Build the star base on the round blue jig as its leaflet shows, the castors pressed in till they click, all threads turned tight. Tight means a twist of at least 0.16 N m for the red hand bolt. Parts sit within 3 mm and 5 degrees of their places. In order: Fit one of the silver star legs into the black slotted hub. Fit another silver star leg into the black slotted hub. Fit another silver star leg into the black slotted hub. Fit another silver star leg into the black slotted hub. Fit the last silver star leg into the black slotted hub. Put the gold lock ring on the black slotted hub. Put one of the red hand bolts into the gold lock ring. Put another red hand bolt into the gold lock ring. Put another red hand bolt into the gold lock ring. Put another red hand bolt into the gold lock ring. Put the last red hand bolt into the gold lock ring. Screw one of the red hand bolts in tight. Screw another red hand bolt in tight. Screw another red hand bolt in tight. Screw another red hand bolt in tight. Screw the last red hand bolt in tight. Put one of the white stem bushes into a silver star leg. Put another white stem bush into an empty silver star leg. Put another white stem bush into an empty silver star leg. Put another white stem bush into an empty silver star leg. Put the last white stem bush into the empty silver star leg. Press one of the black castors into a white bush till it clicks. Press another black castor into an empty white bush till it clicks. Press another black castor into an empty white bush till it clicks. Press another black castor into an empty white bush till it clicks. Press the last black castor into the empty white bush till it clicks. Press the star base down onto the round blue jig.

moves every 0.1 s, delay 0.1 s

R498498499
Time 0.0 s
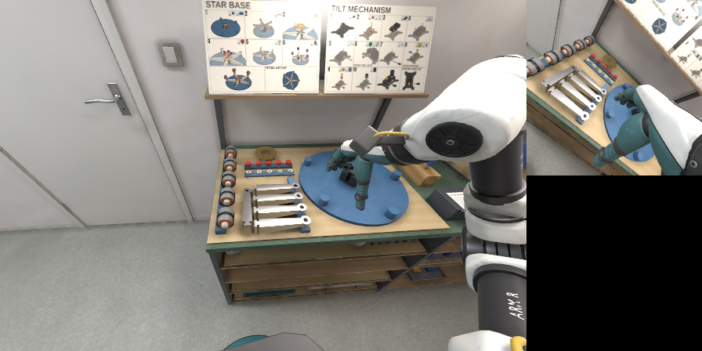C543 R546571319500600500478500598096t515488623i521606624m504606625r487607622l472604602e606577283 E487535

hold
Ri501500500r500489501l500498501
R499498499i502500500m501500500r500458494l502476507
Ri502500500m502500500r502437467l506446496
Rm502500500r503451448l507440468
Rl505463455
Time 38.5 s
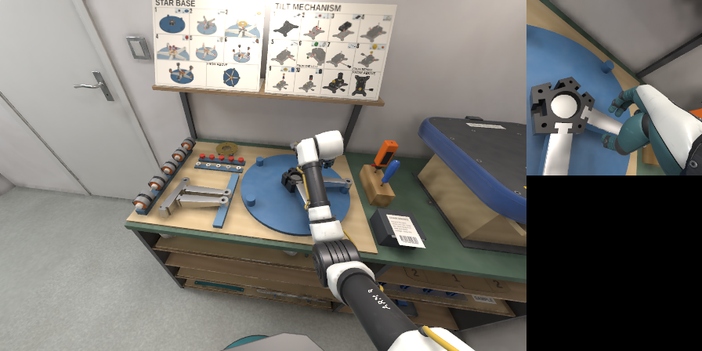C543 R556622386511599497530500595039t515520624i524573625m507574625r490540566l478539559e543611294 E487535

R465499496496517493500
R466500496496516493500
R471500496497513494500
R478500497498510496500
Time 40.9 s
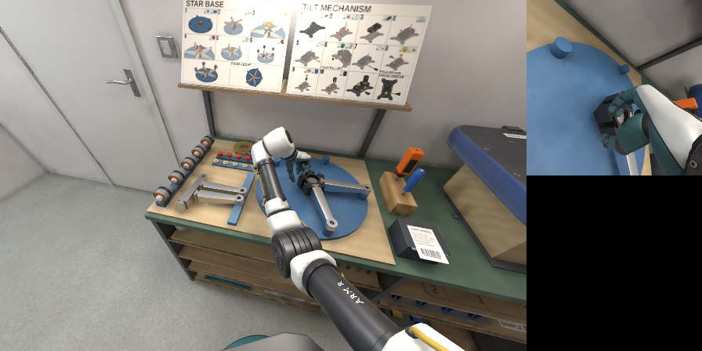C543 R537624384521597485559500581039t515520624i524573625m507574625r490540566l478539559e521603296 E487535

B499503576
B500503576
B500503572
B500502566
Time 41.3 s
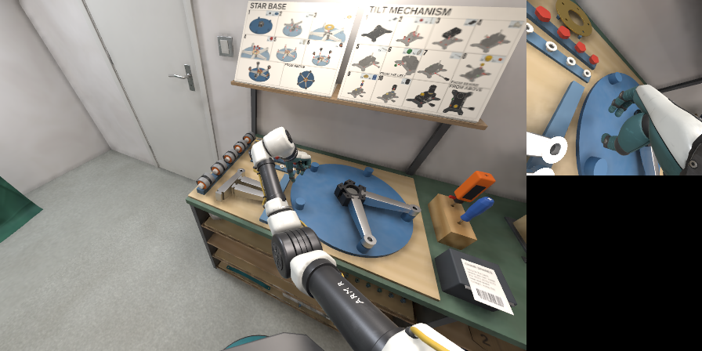C543 R537623384521597485559500581039t515520624i524573625m507574625r490540566l478539559e521603296 E487535

B499502556
B500502544
B500501529
B500500515
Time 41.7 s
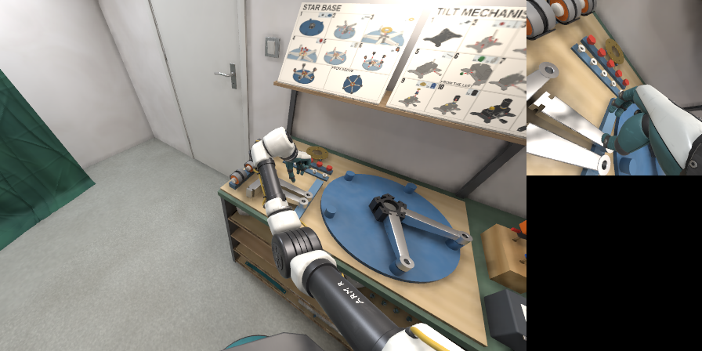C543 R537623384521597485559500581039t515520624i524573625m507574625r490540566l478539559e521603296 E487535

hold
hold
hold
hold
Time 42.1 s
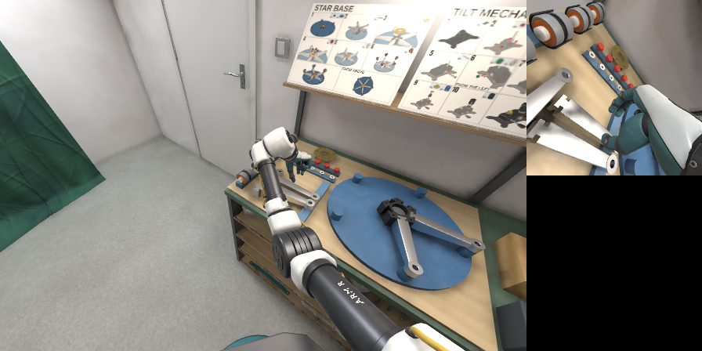C543 R537623384521597485559500581039t515520624i524573625m507574625r490540566l478539559e521603296 E487535

R498509499
R498520498
R498531498500499500500
R498534498
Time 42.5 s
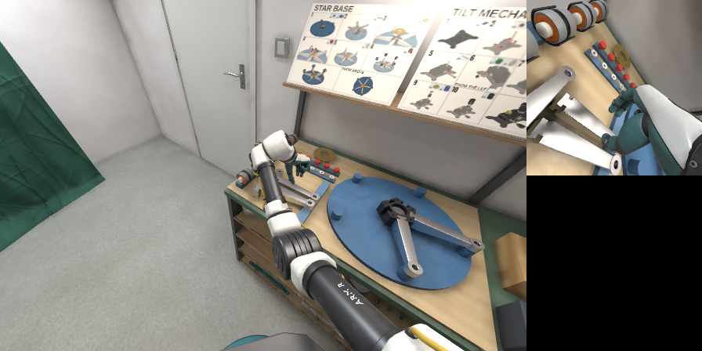C543 R537628384521597485559500581039t515520624i524573625m507574625r490540566l478539559e522605295 E487535

R499530498
R499520499
R499511499
hold
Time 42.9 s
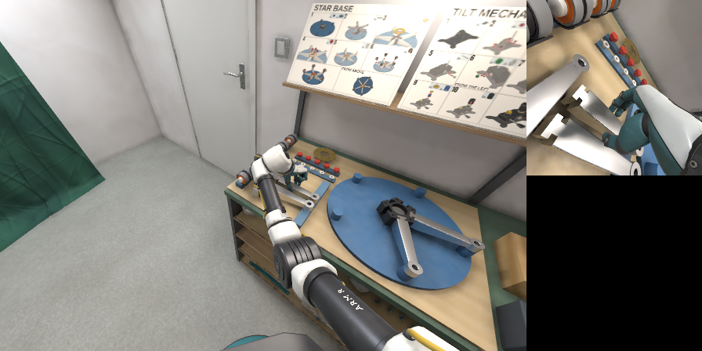C543 R537640384521597485559500581036t515522624i524573625m507574625r490540566l478539559e522608293 E487535

Rt501497500
Rt501503500i500495500m500495500
Rt501504500
R499499498500500499500i500495500m500495500
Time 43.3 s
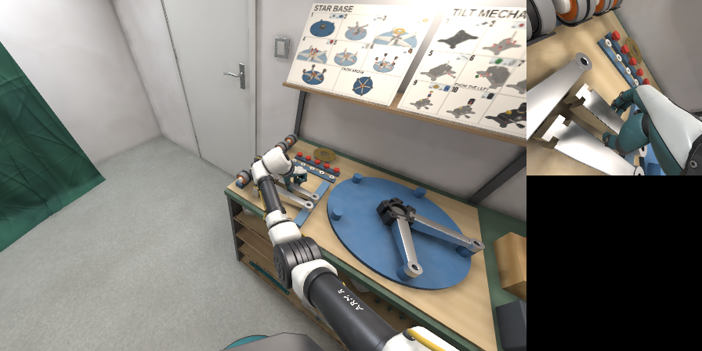C543 R537641384521597485559500581032t514524624i524571626m507571625r490540566l478539559e522608293 E487535

Rt501498501i500499500m500495500
Rt501499500i500498500m500499500
Rt501511497i499493498m500495498r500500499l500500499
Rt502524493i499488497m499491496r500500497l501500497
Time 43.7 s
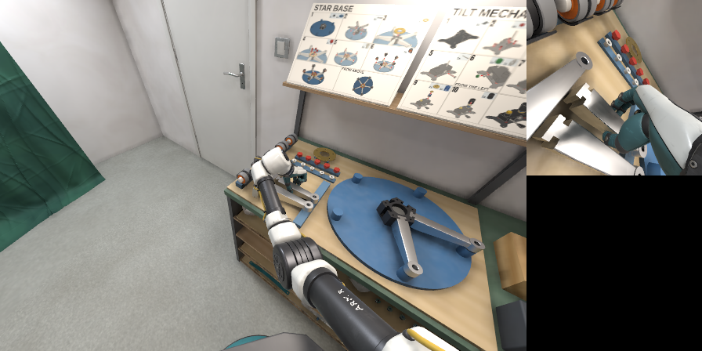C543 R537641383522596485559500581029t515524624i524569626m507568626r490540566l478539559e522608292 E487535

R500498499t503531489i498485495m499486494
R500496499t503529489r500500497l501501497
R500488499t503529489i498484495m499486494r500500497
R500478499r500500497l500500498
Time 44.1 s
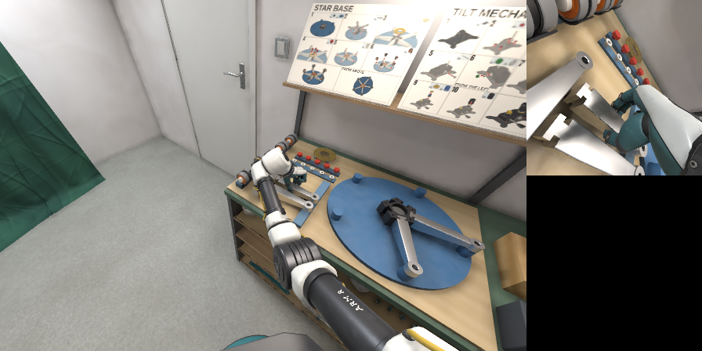C543 R537641383522596485559500581025t515527624i523568625m506567625r490540562l479540556e522608292 E487535

R500467500r500500497l500500498
R504462499500499500500
R517466499500495500500r500501497l500501498
R533475499500490500500
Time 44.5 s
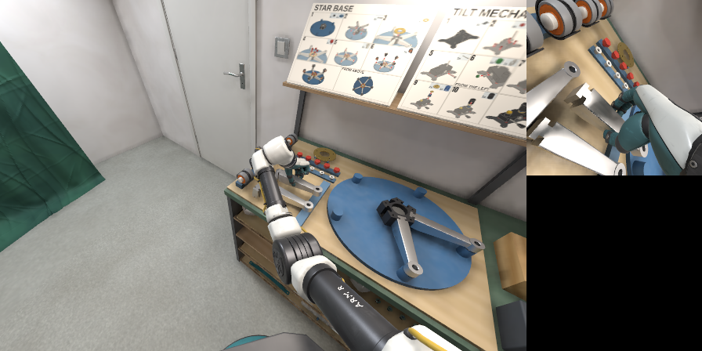C543 R538629383522597485558500582025t515527624i523568625m506567625r490540559l479540553e522606294 E487535

R547487499500487500500
R553493499500485500500r499501498l500501499
R556496498500484500500
R556494497500484500500
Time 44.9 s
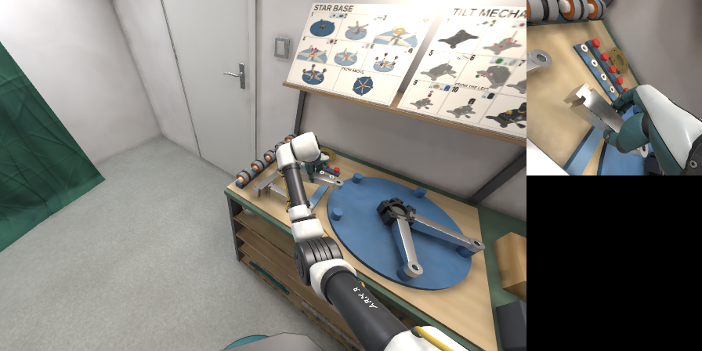C543 R557625383524596489541500591025t515527624i523568625m506567625r490542557l478542552e535610294 E487535

R556492496501484500500
R555492494500483500500
R555493493500483500500
R555493492500483500500
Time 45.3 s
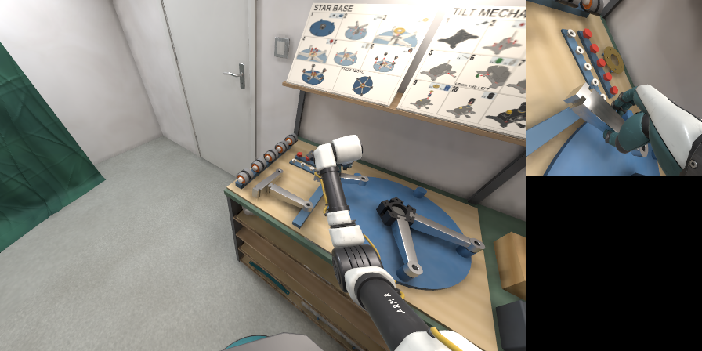C543 R580623382526597495518500598025t515527624i523568625m506567625r490542556l478542551e557612291 E487535

R556493491501483500500
R554492490501482500500
R555493488500482500500
R555493487500482500500
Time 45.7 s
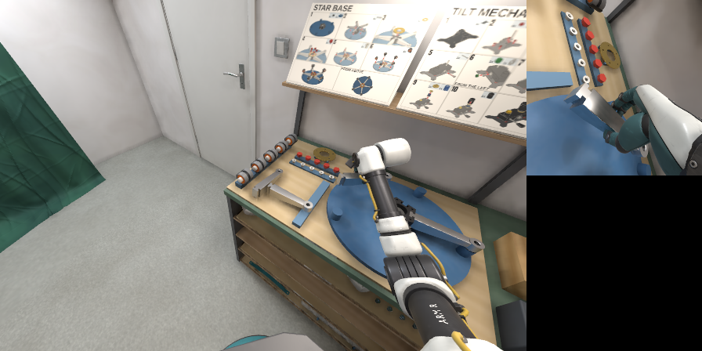C543 R603621379526596502493500600025t515527624i523568625m506567625r490542556l478542551e583607283 E487535

R554493486500482501500t502529489m500486495r500501500
R554492484500482501500
R554492483500481501500
R554493481501481500500
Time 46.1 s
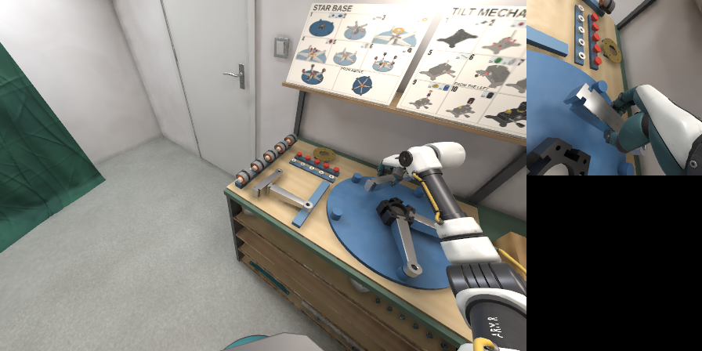C543 R625620374525597508468501595025t514527624i523568625m506567625r490542556l478542551e605593273 E487535

R552494480501481500500
R549496480500482500500
R535501484500486500500
R518506489500491500500
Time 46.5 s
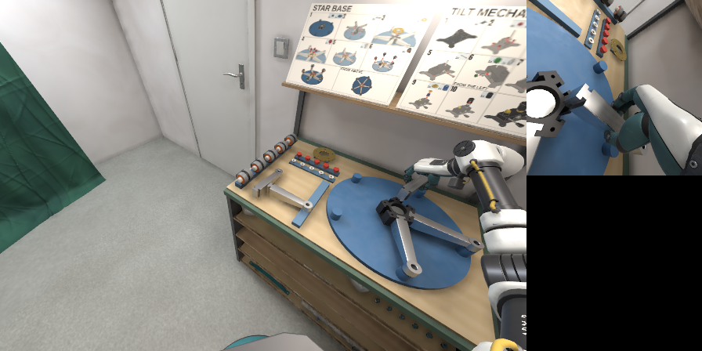C543 R646618367521597514445500584025t514527624i524568625m506568625r490543556l478542551e611581272 E487535

R506505494
R500500496
hold
hold
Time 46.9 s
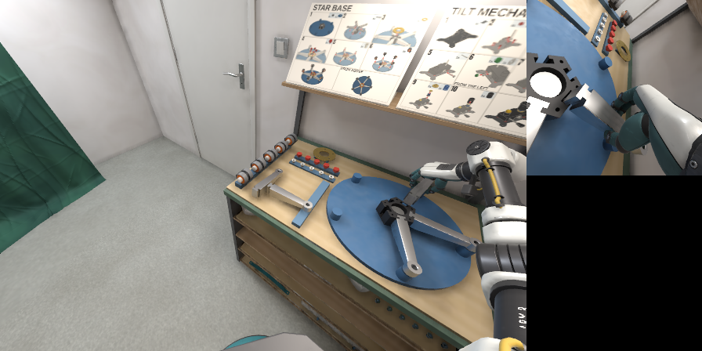C543 R650621365521597515441500581025t514527624i524568625m506568625r490543556l478542551e610580275 E487535

hold
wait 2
R496497497
hold
hold
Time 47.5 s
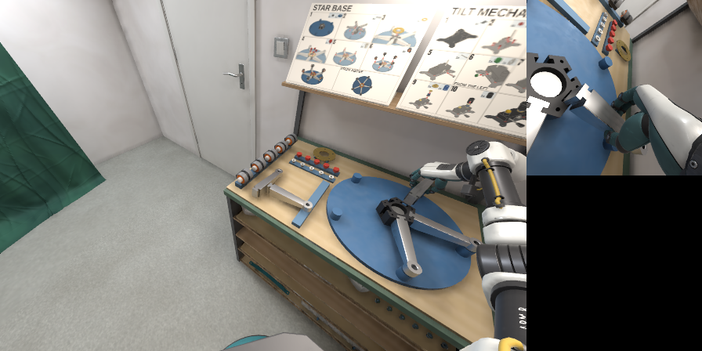C543 R649621365521597515441500581025t514527624i524568625m506568625r490543556l478542551e610580275 E487535

hold
hold
R498498498501501501500
R498499499502502502500
R499500499502502501500
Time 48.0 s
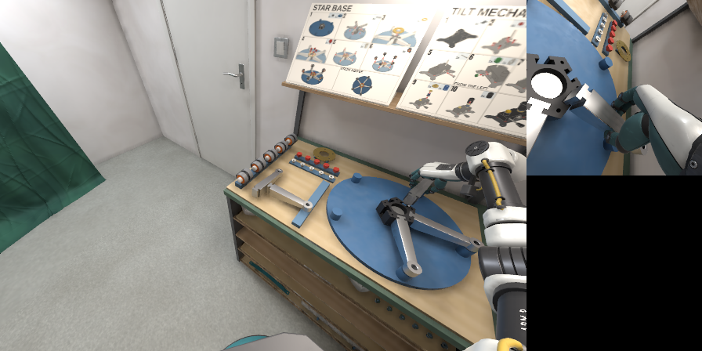C543 R649621365520597515441500581025t514527624i524568625m506568625r490543556l478542551e610580274 E487535

R499501498
R498501498
R498502498
R498503498
